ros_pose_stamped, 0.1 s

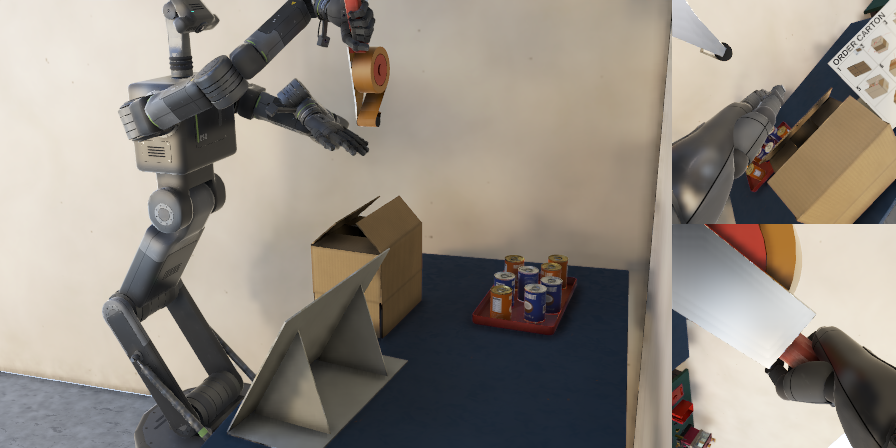R 617 -219 1454, 34 -85 -40, 93 38 0, 0, tips 38 65 101, 20 40 66, 6 40 65, -9 36 62, -23 34 59. L 480 -78 1135, 23 -9 -97, -90 35 -25, 30, tips 56 -103 74, 27 -143 97, 4 -153 102, -17 -144 98, -40 -124 84. Base. Camera 1307 -1850 1592, -40 87 -30, 91 41 -4
right_pose: {position: {x: 0.6172, y: -0.2189, z: 1.4538}, orientation: {x: 0.467, y: 0.693, z: -0.307, w: 0.455}}
right_gripper: {position: 0.0000}
right_thumb: {thumb_x: 0.0382, thumb_y: 0.0654, thumb_z: 0.1012}
right_index: {index_x: 0.0204, index_y: 0.0405, index_z: 0.0661}
right_middle: {middle_x: 0.0056, middle_y: 0.0397, middle_z: 0.0652}
right_ring: {ring_x: -0.0094, ring_y: 0.0356, ring_z: 0.0618}
right_little: {little_x: -0.0229, little_y: 0.0341, little_z: 0.0592}
left_pose: {position: {x: 0.4798, y: -0.0784, z: 1.1348}, orientation: {x: -0.560, y: 0.819, z: -0.102, w: 0.072}}
left_gripper: {position: 0.0299}
left_thumb: {thumb_x: 0.0559, thumb_y: -0.1035, thumb_z: 0.0739}
left_index: {index_x: 0.0265, index_y: -0.1434, index_z: 0.0966}
left_middle: {middle_x: 0.0042, middle_y: -0.1533, middle_z: 0.1023}
left_ring: {ring_x: -0.0175, ring_y: -0.1444, ring_z: 0.0978}
left_little: {little_x: -0.0402, little_y: -0.1245, little_z: 0.0835}
base: {forward: 0.0000, left: 0.0000, turn_left: 0.000}

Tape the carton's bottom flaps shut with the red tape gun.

right_pose: {position: {x: 0.6235, y: -0.2200, z: 1.4506}, orientation: {x: 0.470, y: 0.697, z: -0.304, w: 0.449}}
right_thumb: {thumb_x: 0.0341, thumb_y: 0.0740, thumb_z: 0.0963}
right_index: {index_x: 0.0205, index_y: 0.0443, index_z: 0.0532}
right_middle: {middle_x: 0.0056, middle_y: 0.0457, middle_z: 0.0562}
right_ring: {ring_x: -0.0098, ring_y: 0.0416, ring_z: 0.0498}
right_little: {little_x: -0.0223, little_y: 0.0393, little_z: 0.0444}
left_pose: {position: {x: 0.4847, y: -0.0794, z: 1.1323}, orientation: {x: -0.561, y: 0.819, z: -0.100, w: 0.070}}
left_gripper: {position: 0.0301}
left_index: {index_x: 0.0266, index_y: -0.1428, index_z: 0.0973}
left_middle: {middle_x: 0.0043, middle_y: -0.1531, middle_z: 0.1025}
left_ring: {ring_x: -0.0175, ring_y: -0.1446, ring_z: 0.0976}
left_little: {little_x: -0.0406, little_y: -0.1243, little_z: 0.0840}
